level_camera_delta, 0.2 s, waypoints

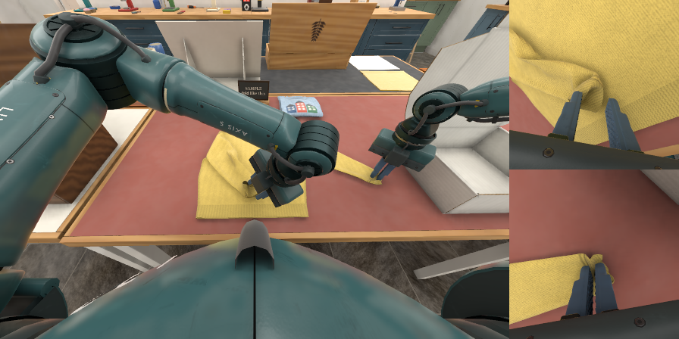R 344 366 303, -1 100 1, 76 1 -65, 5. L 6 342 240, -36 88 30, 49 45 -75, 30. Base. Head 0 49. Camera 380, 0 75 66, 100 0 0

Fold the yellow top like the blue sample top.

R500503500500500500502 L502497498
